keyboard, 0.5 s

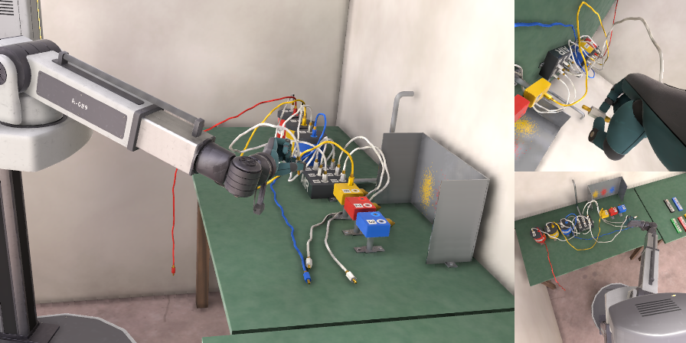R 137 503 1309, 92 5 38, -38 0 92, 0, tips 18 36 104, 19 58 104, 7 33 70, -8 29 64, -17 31 57. Base. Camera 1518, 2 38 93, 100 -5 0

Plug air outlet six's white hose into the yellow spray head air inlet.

> d2 w1 B 117 15 0.0
